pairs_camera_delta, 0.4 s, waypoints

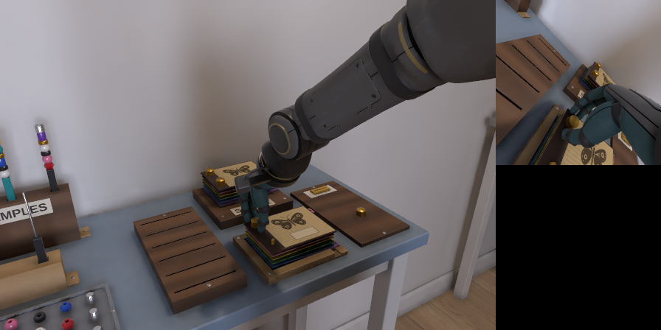R 14 93 632, 2 92 40, -40 -36 84, 25, tips 13 21 105, 20 58 105, 6 58 105. Base. Camera 399, -2 -92 -40

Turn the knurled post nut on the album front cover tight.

position x=-1 y=-1 z=+1 rotation rx=-0.5 ry=-31.4 rz=-13.7 grip=-1 thumb thumb_x=+0 thumb_y=-1 thumb_z=+0 index index_x=+0 index_y=+0 index_z=+0 middle middle_x=+0 middle_y=+1 middle_z=+0 | base forward=+0 left=-1 turn_left=+0.0
